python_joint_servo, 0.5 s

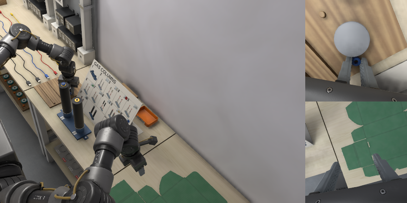R joints 150 48 -128 114 -76 25 -30, 486 -370 332, 26 0 -97, 0 -100 0, 70. L joints 103 43 -127 91 -62 9 6, 544 395 22, 0 0 -100, 77 -64 0, 18. Torso joints 657. Camera 117 -787 1255, 48 51 -72, 80 -58 13
right.servo_j([2.612, 0.832, -2.227, 1.996, -1.330, 0.434, -0.525])
right.gripper.move(0.070)
left.servo_j([1.798, 0.757, -2.216, 1.584, -1.081, 0.157, 0.112])
left.gripper.move(0.018)
torso.move(0.657)

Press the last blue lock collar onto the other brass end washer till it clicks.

right.servo_j([2.611, 0.831, -2.227, 1.995, -1.329, 0.434, -0.526])
left.servo_j([1.942, 0.696, -2.153, 1.689, -1.200, 0.239, 0.064])
left.gripper.move(0.000)
